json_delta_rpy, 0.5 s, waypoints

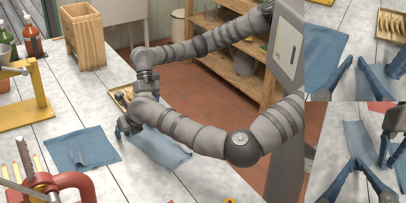R 558 -40 888, -6 65 -76, 86 43 29, 1. L 671 -2 880, 30 -54 -79, -89 -45 -2, 18. Camera 640 1046 1701, -7 -83 -55, -99 10 -3

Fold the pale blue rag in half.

{"right": {"position": {"x": -0.2, "y": 1.2, "z": 5.5}, "grip": 0.28}, "left": {"position": {"x": -7.1, "y": 16.2, "z": 49.5}, "rotation": {"roll": 0.1, "pitch": -0.1, "yaw": 0.0}}}
